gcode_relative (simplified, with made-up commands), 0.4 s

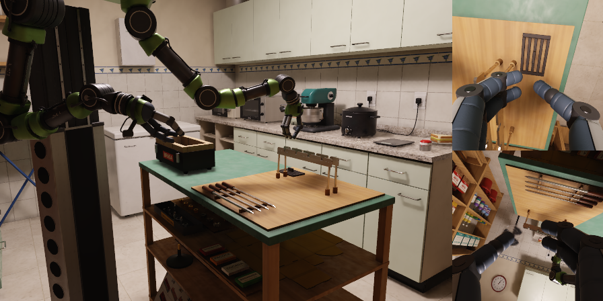R 438 -82 289, 54 59 -60, -84 41 -34, 34, tips 0 -26 146, 12 25 147, -12 25 147. L 564 624 186, -5 -10 -99, 51 85 -11, 14, tips 0 16 146, 12 -15 146, -12 -15 146. Base. Camera 1025 -883 440, -46 87 -20, 89 46 -2

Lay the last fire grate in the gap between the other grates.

T1 G91 G1 X0.5 Y-0.1 Z-0.2
T2 G91 G1 X-0.1 Y-1.0 Z-69.6 A0.0 B0.0 C0.0 S17.3
T2 M100 (thumb) 0.0 2.6 0.5
T2 M100 (index) 0.0 -2.5 0.1
T2 M100 (middle) 0.0 -2.5 0.1
